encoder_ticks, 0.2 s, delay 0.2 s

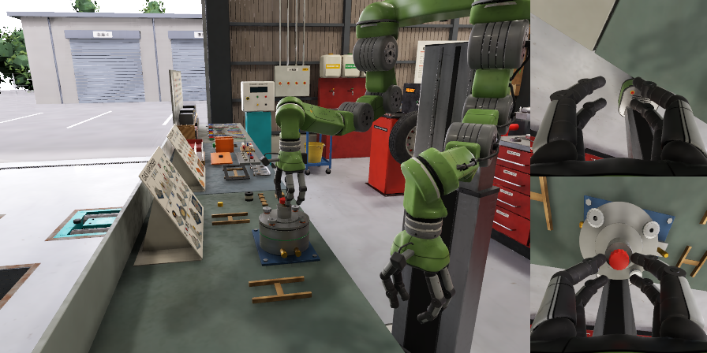R joints -11 -25 86 42 133 129 -117, 476 -123 160, 0 0 -100, -15 -99 0, 34, tips 18 -25 147, 18 25 147, -18 25 147, -18 -25 147. L joints 20 -3 63 36 140 118 -139, 514 354 100, -1 0 -100, 18 -98 0, 37, tips 19 27 146, 18 -26 147, -18 -26 147, -18 27 146. Torso joints 845. Base. Camera 1040 719 519, -48 -83 -28, -87 50 -1
1925,1769,3022,2525,3564,3519,714,34,18,-25,147,18,25,147,-18,25,147,-18,-25,147,2275,2012,2761,2458,3644,3390,461,37,19,27,146,18,-26,147,-18,-26,147,-18,27,146,845,0,0,2048

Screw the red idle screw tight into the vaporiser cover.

1945,1769,3023,2520,3569,3513,228,33,18,-25,146,18,25,147,-18,25,146,-18,-24,147,2275,2013,2757,2459,3646,3386,464,38,19,27,146,18,-27,146,-18,-27,146,-18,27,146,847,0,0,2048
